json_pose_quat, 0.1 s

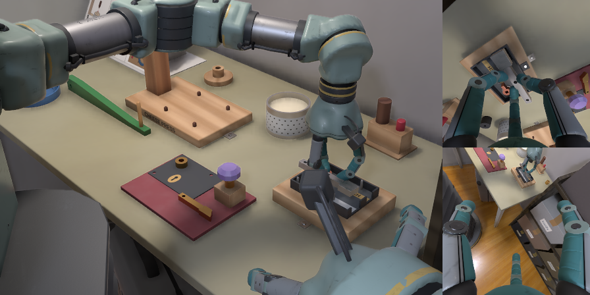R 430 -106 1062, 19 74 -65, 95 -30 -6, 142, tips 0 -82 147, 71 41 147, -71 41 147. L 559 378 829, -4 -3 -100, -81 -58 5, 20, tips 0 9 147, 18 -14 148, -17 -15 148. Base. Camera 285 -449 1448, 9 83 -55, 99 -13 -4
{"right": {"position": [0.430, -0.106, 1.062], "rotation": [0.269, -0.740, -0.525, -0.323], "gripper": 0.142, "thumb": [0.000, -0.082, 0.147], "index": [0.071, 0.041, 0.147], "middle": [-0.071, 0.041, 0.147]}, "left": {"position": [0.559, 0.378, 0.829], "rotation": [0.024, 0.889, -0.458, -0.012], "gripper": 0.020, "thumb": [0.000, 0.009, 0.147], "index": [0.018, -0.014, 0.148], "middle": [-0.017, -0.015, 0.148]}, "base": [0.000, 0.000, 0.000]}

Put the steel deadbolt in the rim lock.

{"right": {"position": [0.429, -0.106, 1.062], "rotation": [0.269, -0.739, -0.526, -0.324]}, "left": {"position": [0.575, 0.374, 0.810], "rotation": [0.021, 0.889, -0.458, -0.009], "gripper": 0.005, "thumb": [0.000, -0.018, 0.129], "index": [0.010, 0.006, 0.140], "middle": [-0.009, 0.005, 0.141]}}
